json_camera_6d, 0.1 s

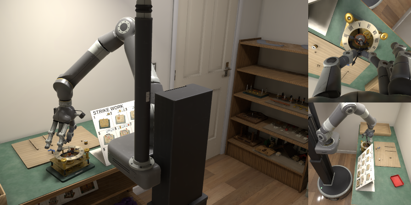R -434 180 1433, -6 95 30, -34 26 -91, 10, tips 0 -19 176, 30 96 175, 0 15 178, -30 107 171. Base. Camera 842, 3 -94 -35
{"arm": {"position": [-0.434, 0.180, 1.433], "rotation": [0.940, 0.150, -0.306, -0.336, 0.261, -0.905], "gripper": 0.010, "thumb": [0.000, -0.019, 0.176], "index": [0.030, 0.096, 0.175], "middle": [0.000, 0.015, 0.178], "ring": [-0.030, 0.107, 0.171]}, "base": [0.000, 0.000, 0.000]}

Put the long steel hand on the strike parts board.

{"arm": {"position": [-0.461, 0.166, 1.464], "rotation": [0.927, 0.172, -0.332, -0.368, 0.258, -0.893], "gripper": 0.000, "thumb": [0.000, -0.011, 0.173], "index": [0.030, 0.095, 0.177], "middle": [0.000, 0.005, 0.174], "ring": [-0.030, 0.104, 0.173]}, "base": [0.000, 0.000, 0.000]}
